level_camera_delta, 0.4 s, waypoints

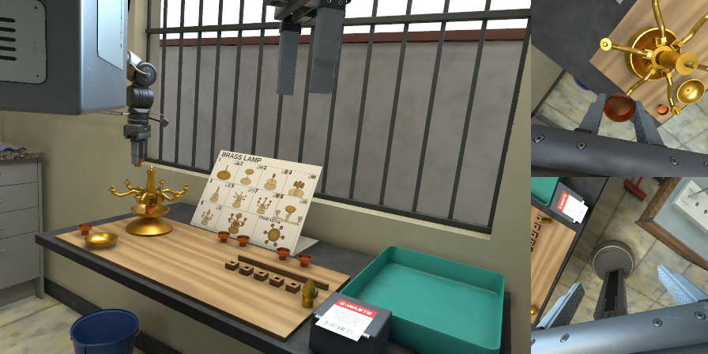R 37 -30 426, 0 100 0, 23 0 -97, 110. L -418 209 1280, 0 100 0, -5 0 -100, 40. Camera 437, 1 18 98, 100 -8 0

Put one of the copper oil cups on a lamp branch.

R501500500500500500500 L473516481500500500490
